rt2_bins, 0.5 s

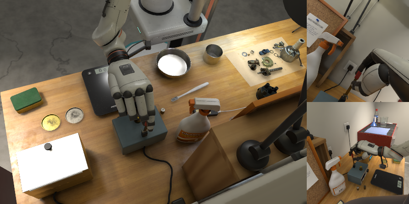R 366 621 192, -1 71 -71, 0 71 71, 10, tips 21 44 177, 22 88 178, 9 62 106, -14 57 94, -31 56 84. Camera 525 877 854, -27 -41 -87, -92 38 10

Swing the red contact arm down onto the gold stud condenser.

0 128 127 128 129 128 128 255 129 140 125 130 118 125 128 127 121 128 128 122 129 129 123
